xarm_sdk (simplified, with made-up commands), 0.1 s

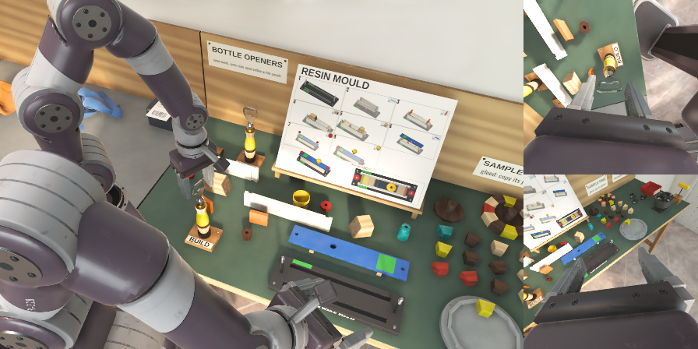R 381 -233 339, 81 18 -55, 24 -97 4, 94. L 279 212 208, -1 0 -100, -96 -28 1, 53. Base. Camera 144 -449 961, 28 62 -73, 92 -39 2
right.set_servo_cartesian([381.5, -232.8, 338.6, 175.5, -56.2, 17.7])
right.set_gripper_position(850)
left.set_servo_cartesian([279.2, 211.9, 208.1, 179.4, 0.3, -74.0])
left.set_gripper_position(481)
base.move(0.0, 0.0, 0.0)

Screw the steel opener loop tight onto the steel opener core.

right.set_servo_cartesian([381.3, -232.7, 338.6, 175.5, -56.2, 17.7])
left.set_servo_cartesian([279.6, 211.8, 207.6, 179.9, 0.5, -45.5])
